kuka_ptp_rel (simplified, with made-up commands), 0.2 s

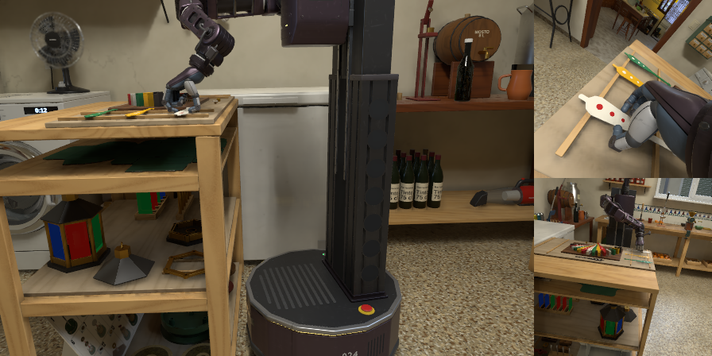R joints 86 -5 -116 103 43 -81 135, 422 146 846, 3 18 -98, 98 -18 0, 16, tips 13 15 91, 15 50 92, 6 37 62, -9 34 55, -18 33 50. Torso joints 653. Base. Camera 395 1126 944, -18 -95 -27, -98 19 -2

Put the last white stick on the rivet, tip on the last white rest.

GRIP(11.8)
SET_thumb({thumb_x 0.1, thumb_y 3.9, thumb_z -1.0})
SET_index({index_x -1.0, index_y 0.6, index_z -1.8})
SET_middle({middle_x 0.0, middle_y 0.0, middle_z -1.0})
SET_ring({ring_x 0.1, ring_y -0.2, ring_z -1.0})
